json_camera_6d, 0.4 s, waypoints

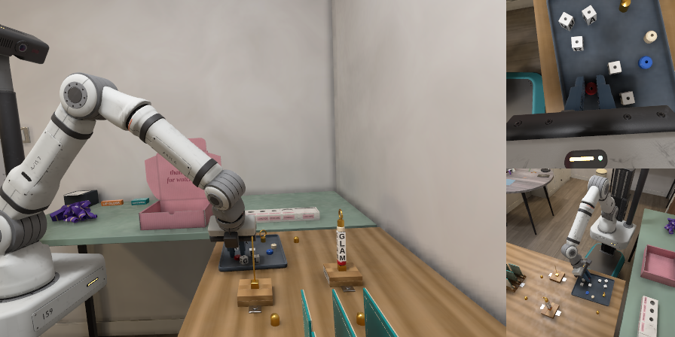R -41 221 788, 9 78 62, 99 -4 -9, 17. Camera 329, -6 -99 -11
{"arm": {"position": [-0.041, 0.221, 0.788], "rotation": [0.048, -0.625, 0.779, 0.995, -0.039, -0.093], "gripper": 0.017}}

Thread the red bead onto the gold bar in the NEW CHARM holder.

{"arm": {"position": [-0.042, 0.209, 0.786], "rotation": [0.054, -0.625, 0.779, 0.994, -0.039, -0.100], "gripper": 0.000}}
